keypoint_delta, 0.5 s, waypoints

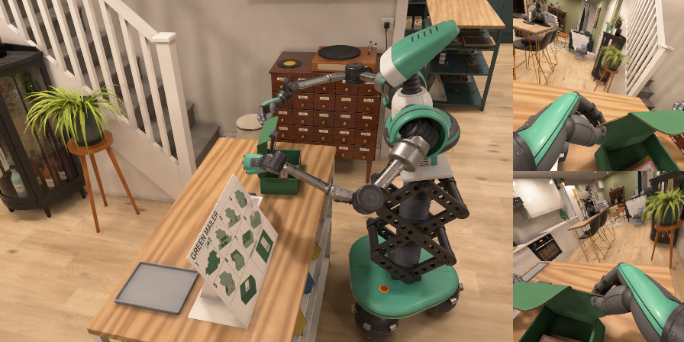R -14 886 1754, -13 57 -81, -99 0 16, 0, tips 15 39 125, 21 52 126, 4 54 125, -12 54 122, -28 50 109. L -59 887 1427, 11 58 81, 99 0 -13, 0, tips 15 -38 124, 21 -53 125, 4 -53 125, -13 -49 123, -28 -50 110. Base. Camera 1884, -4 55 84, 100 6 0

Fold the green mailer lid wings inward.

R539501488447501511451501522t501513496i499493497m500498499r500497499l500500500 L540500500445501505445501494t501490497i499504499m500504498r500502500l500500500
